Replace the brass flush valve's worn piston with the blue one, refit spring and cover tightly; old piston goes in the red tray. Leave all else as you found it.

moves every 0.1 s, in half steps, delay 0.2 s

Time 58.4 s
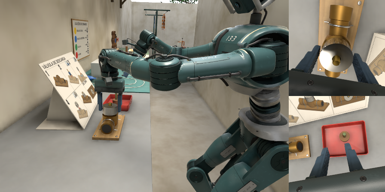C518 R479561513452588497495501600033e551539568 L469584452500600500400500501068e517532395

L500500500500388500500
L500500500500386502500
L500500500500384502500
L500500500500388500500e500504504
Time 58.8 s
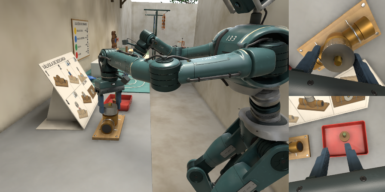C518 R479561513452588497495501600033e551539568 L469584452500600500432500427068e517532395

L500500500502388500500
L500500500502386502500
L502500500500386502500
L500502502500386500500e502504502
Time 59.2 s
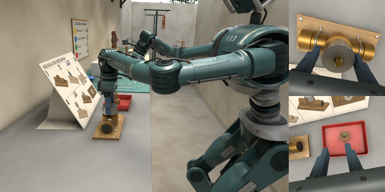C518 R479561513452588497495501600033e551539568 L469584452500600500509500400068e517534395

L500500502500386500500
L500500500500394502500
L500500500500434502500
L500500500500476500500
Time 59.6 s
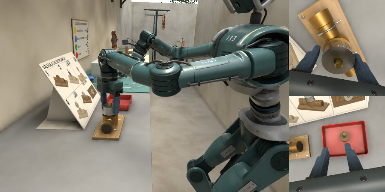C518 R479561513452588497495501600033e551539568 L469584453500600500580500440068e517536396

hold
hold
L500500500500500500460
L500500500500500500460
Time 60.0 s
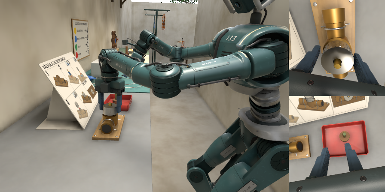C518 R479561513452588497495501600033e551539568 L469584453500600500594500466068e518537396

L500500500500500500460
L498500500502500500460
L498500500502500500490
L498500500500500502490
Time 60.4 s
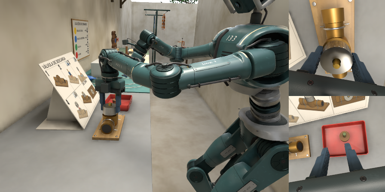C518 R479561513452588497495501600033e551539568 L469584452501600500594499466057e518537396

L498500500500524502490
L498500500500566500500
L496500500500596500500
L496500501500606500500e496486500
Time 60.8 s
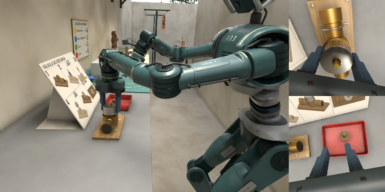C518 R479561513452588497495501600033e551539568 L470584452500600500589500455057e518537396

L496500501500608498500
L496500501500608498500
L494500501500608500500
L494500503500608500500
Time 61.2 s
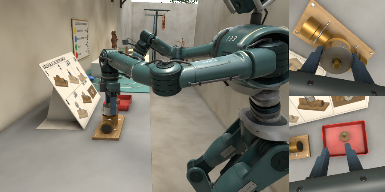C518 R479561513452588497495500600033e551539568 L470584452501600500524500403057e517535394

L493500505500608500500e498486504
L493500505500608500500
L493500507500608502500
L495500507500608500500
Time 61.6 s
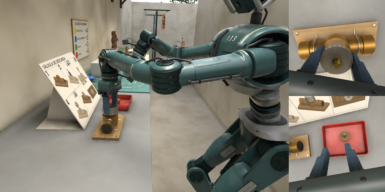C518 R479561513452587497495500600033e551539568 L470584452501600500457500410057e517534394

L495500507502608500500
L495500509502610500500e498488502
L497500510502610500500
L497500510502610498500
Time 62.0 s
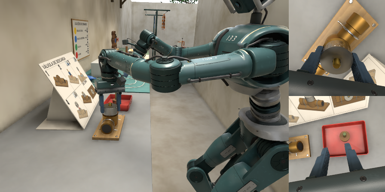C518 R479561513452588497495500600033e551539568 L469584451500600499406500466057e517532394

L499500510502608498500
L499500510502608498500
L501500510500610498500
L501500510500610496500e497490508
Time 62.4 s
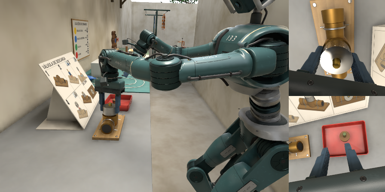C518 R479561513452588497495500600033e551539568 L469584451499600499409500542057e517531394

L501500508500610496500e497488506
L503500508498608498500
L503500506498608498500
L503500506498608498500
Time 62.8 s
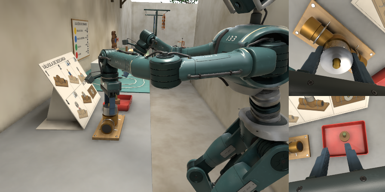C518 R479561513452588497495500600033e551539568 L469585452499600501475499597057e517529393

L503500506496608498500
L503500504496608498500
L503500504498586500500e498490504
L502500502498544500500
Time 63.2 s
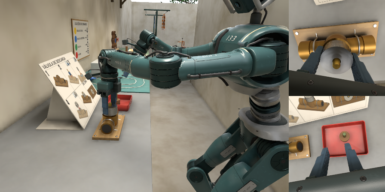C518 R479561513452588497495500600033e551539568 L469585452500600501551499586057e517529394

hold
hold
hold
L502500502498494500511
L502500502498480500500
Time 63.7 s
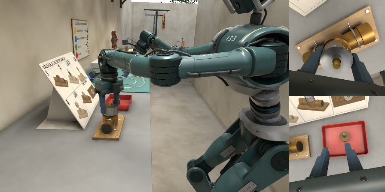C518 R479561513452588497495500600033e551539568 L469585452500600501566499575057e516528394

L502500502500442502500
L500500500500406502500
L500500498500390500500
L500500500500388500500e500500502
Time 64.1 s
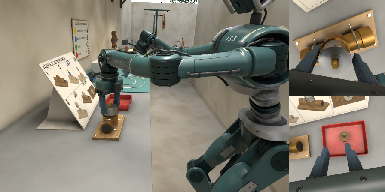C518 R479561513452588497495501600033e551539568 L469585453500600500550500587068e516529394

L500500500500388502500
L500500500500386502500
L500500498500386500500
L500500500500388500500e500504504
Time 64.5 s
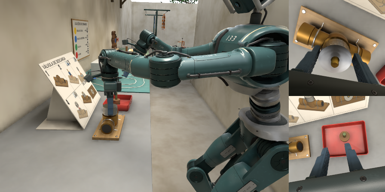C518 R479561513452588497495501600033e551539568 L469585453500600500471500596068e517529394

L500500500500386502500
L500500500500386502500
L500500500502388500500e500502500
L500500500502386500500
